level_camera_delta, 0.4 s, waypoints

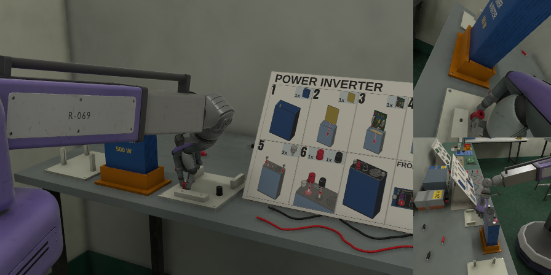R -63 515 1291, 0 100 0, -56 0 83, 0, tips 15 37 121, 16 62 122, 7 34 81, -8 30 73, -17 30 64. Base. Camera 535, -1 29 96, 100 2 0

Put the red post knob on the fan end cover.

R500498500501500500500t502513495i501491498m500499494r500498494l501500494 B500500500
